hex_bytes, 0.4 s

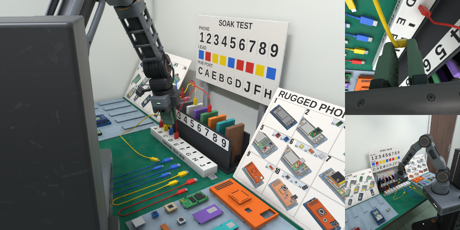R -9 373 840, 19 97 11, 36 -17 92, 15. Base. Camera 1307, 0 39 92, 100 0 0

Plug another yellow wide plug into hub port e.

75E8368C07DAA31AF7FFF800800800
